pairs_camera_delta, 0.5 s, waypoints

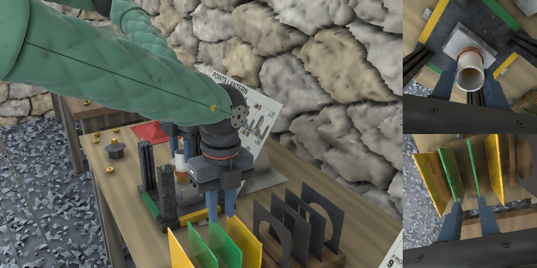R 37 148 716, 3 90 44, 90 -21 38, 24. L -55 60 1055, 4 90 43, 77 25 -59, 39. Camera 660, -4 -90 -43

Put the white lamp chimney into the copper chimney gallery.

R: position x=+7 y=+51 z=+52 rotation rx=+0.0 ry=+0.1 rz=-0.1 | L: position x=+1 y=+1 z=+0 rotation rx=+0.1 ry=-0.1 rz=+0.1 grip=+13
